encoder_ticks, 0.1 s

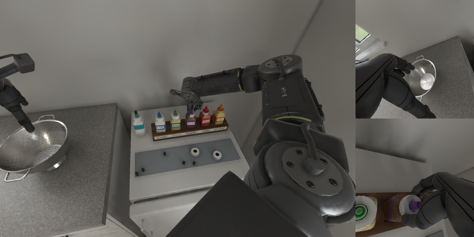R joints 88 70 -115 91 59 -66 107, 486 -476 134, -5 18 -98, 31 -93 -19, 33, tips 13 16 105, 20 61 105, 5 62 105, -8 35 47, -18 34 43. L joints 135 23 -116 107 -89 66 -98, 510 31 447, 0 0 -100, -100 0 0, 81, tips 13 10 103, 18 -89 104, 3 -90 105, -11 -90 102, -24 -88 86. Torso joints 871. Base. Head -42 47. Camera 114 -55 691, 51 -45 -73, -67 -75 0
3044,2843,735,3088,2723,1292,3262,33,13,16,105,20,61,105,5,62,105,-8,35,47,-18,34,43,3581,2310,732,3262,1030,2804,933,81,13,10,103,18,-89,104,3,-90,105,-11,-90,102,-24,-88,86,871,0,0,2048,1574,2582

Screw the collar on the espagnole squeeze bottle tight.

3055,2750,719,2983,2868,1135,3589,18,15,42,97,18,48,102,5,48,100,-8,35,47,-18,34,43,3583,2311,733,3262,1032,2805,932,81,13,10,103,18,-89,104,3,-90,105,-11,-90,102,-24,-88,86,870,0,0,2048,1575,2581
